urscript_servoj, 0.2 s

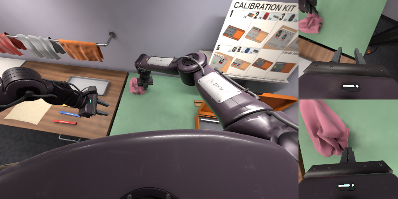R joints 78 -4 -118 42 -60 8 139, 580 -19 42, 5 0 -100, 5 -100 0, 2. L joints 98 84 -105 136 -63 10 57, 336 196 236, 3 -44 -90, -100 -7 0, 40. Torso joints 801. Base. Head -6 62. Camera 120 -4 713, 47 -5 -88, -10 -99 0
servoj([1.3625, -0.0680, -2.0533, 0.7386, -1.0551, 0.1449, 2.4330]) # right
rq_move(251) # right
servoj([1.7109, 1.4646, -1.8295, 2.3722, -1.0973, 0.1730, 0.9901]) # left
rq_move(161) # left
set_torso([0.801])
set_base([0.000, 0.000, 0.0000])
set_head([-0.1006, 1.0790])

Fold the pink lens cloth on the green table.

servoj([1.4122, -0.0096, -2.0107, 0.8594, -1.0924, 0.1095, 2.4669]) # right
rq_move(255) # right
servoj([1.7112, 1.4645, -1.8292, 2.3734, -1.0975, 0.1725, 0.9914]) # left
set_base([0.000, 0.000, 0.0001])
